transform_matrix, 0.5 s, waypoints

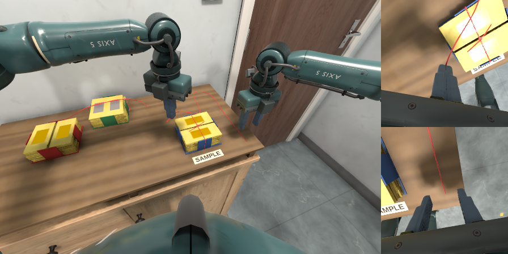R 485 -189 927, 1 1 -100, 34 -94 0, 44. L 466 57 984, 0 0 -100, -42 -91 0, 0. Base. Head 0 45. Camera 111 0 1285, 71 0 -71, 0 -100 0
right matrix: 0.940 0.341 0.006 0.485 0.341 -0.940 0.007 -0.189 0.008 -0.004 -1.000 0.927; gripper: 0.044
left matrix: 0.907 -0.422 0.001 0.466 -0.422 -0.907 0.003 0.057 0.000 -0.003 -1.000 0.984; gripper: 0.000
base: 0.000 0.000 0.000
head: 0.001 0.785

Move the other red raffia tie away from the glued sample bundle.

right matrix: 0.940 0.341 0.006 0.492 0.341 -0.940 0.007 -0.184 0.008 -0.004 -1.000 0.870; gripper: 0.022
head: 0.003 0.785
